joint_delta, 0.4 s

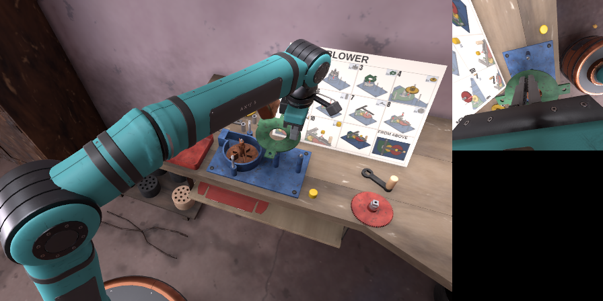R joints 12 11 87 0 82 -119, 753 -146 963, 0 0 -100, -96 -29 0, 5. Camera 235 -382 1583, 45 44 -77, 63 -78 -7

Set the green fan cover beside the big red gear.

R574568429500503427495
